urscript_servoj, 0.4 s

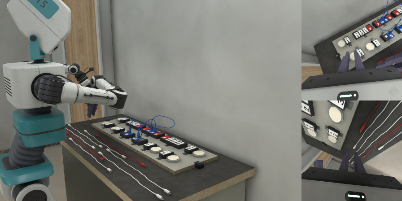R joints 74 -6 -79 82 74 -66 156, 393 249 128, 1 56 -83, -95 -26 -19, 19. L joints 113 83 -112 117 86 -55 13, 501 338 180, 53 -23 -82, -39 -92 0, 19. Torso joints 356. Base. Camera -234 -1322 554, 55 81 -21, 82 -56 -3
servoj([1.2835, -0.1085, -1.3764, 1.4283, 1.2956, -1.1578, 2.7193]) # right
rq_move(218) # right
servoj([1.9735, 1.4492, -1.9635, 2.0451, 1.4944, -0.9559, 0.2210]) # left
rq_move(218) # left
set_torso([0.356])
set_base([0.000, 0.000, 0.0000])

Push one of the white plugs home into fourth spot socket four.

servoj([1.0738, -0.1193, -1.3666, 1.4011, 1.1777, -0.9079, 2.8379]) # right
set_base([0.000, 0.000, 0.0002])
